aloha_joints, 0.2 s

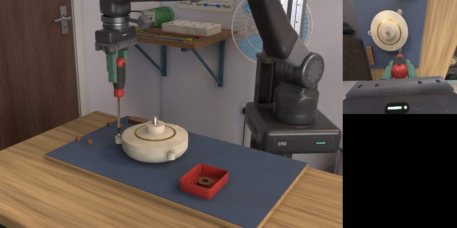R joints 57 49 38 0 93 66, 365 -585 225, 0 0 -100, 84 -54 0, 31. Torso joints 430. Camera 1434 -517 529, -93 6 -36, 6 100 1
[0.988, 0.855, 0.663, -0.005, 1.622, 1.148, 0.29, 0.430]

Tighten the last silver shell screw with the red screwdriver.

[0.988, 0.855, 0.663, -0.011, 1.627, 0.659, 0.20, 0.430]
